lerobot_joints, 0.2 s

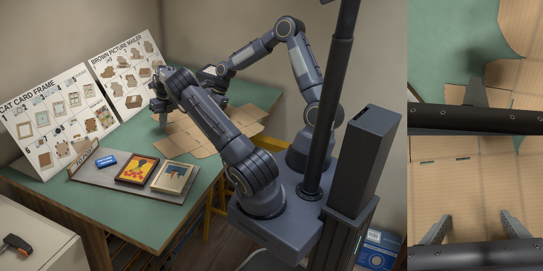R joints 4 45 5 90 0 41 -81, 538 -125 903, 7 40 -91, 98 -18 0, 90. L joints -13 64 12 55 -39 74 23, 619 67 926, 2 14 -99, -17 -97 -14, 0. Torso joints 539. Base. Camera -393 897 1803, 56 -59 -58, -73 -68 0
{"right_j1.pos": 4.1, "right_j2.pos": 44.6, "right_j3.pos": 5.2, "right_j4.pos": 90.1, "right_j5.pos": 0.0, "right_j6.pos": 41.3, "right_j7.pos": -81.0, "right_grip.pos": 82, "left_j1.pos": -12.5, "left_j2.pos": 64.4, "left_j3.pos": 11.7, "left_j4.pos": 54.6, "left_j5.pos": -39.2, "left_j6.pos": 74.3, "left_j7.pos": 23.3, "left_grip.pos": 0, "t1.pos": 538.6, "forward.pos": 0.0, "left.pos": 0.0, "turn_left.pos": 0.0}

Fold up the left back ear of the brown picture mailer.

{"right_j1.pos": 4.5, "right_j2.pos": 45.6, "right_j3.pos": 5.2, "right_j4.pos": 90.2, "right_j5.pos": -0.2, "right_j6.pos": 40.2, "right_j7.pos": -81.3, "right_grip.pos": 82, "left_j1.pos": -11.9, "left_j2.pos": 66.2, "left_j3.pos": 11.1, "left_j4.pos": 55.5, "left_j5.pos": -39.7, "left_j6.pos": 71.3, "left_j7.pos": 24.1, "left_grip.pos": 0, "t1.pos": 538.6, "forward.pos": 0.0, "left.pos": 0.0, "turn_left.pos": 0.0}
